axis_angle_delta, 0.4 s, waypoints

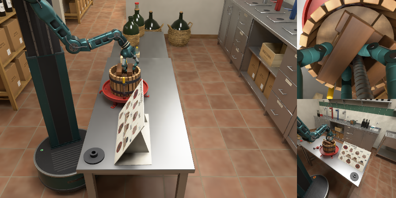R 170 479 227, -1 0 -100, -43 -90 1, 44, tips 0 -35 152, 24 14 151, -24 14 151. Base. Camera 1530 -63 982, -73 38 -57, 44 90 2

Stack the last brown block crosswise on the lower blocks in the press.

position: 0.0 0.0 0.0; gripper: 5.1; thumb: 0.0 -0.3 0.0; index: 0.3 0.2 0.0; middle: -0.3 0.2 0.0
base: 0.0 0.0 0.0
